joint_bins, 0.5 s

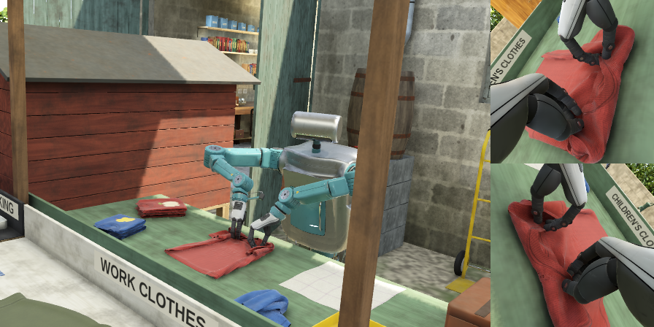R joints 108 36 -102 118 54 -58 62, 520 -58 21, 0 0 -100, 84 54 0, 0, tips 16 43 121, 20 57 123, 4 59 124. L joints 121 33 -119 117 56 -46 69, 524 68 19, 0 0 -100, -84 55 0, 6, tips 15 -38 123, 21 -59 125, 4 -60 125. Torso joints 169. Base. Camera 1849 1305 718, -69 -70 -20, -72 69 6

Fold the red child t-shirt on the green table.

127 128 128 129 127 127 129 0 128 129 128 128 126 128 129 126 128 128 128 128 129 128 128 128 0 129 117 125 127 135 125 128 132 126 128 128 128 128
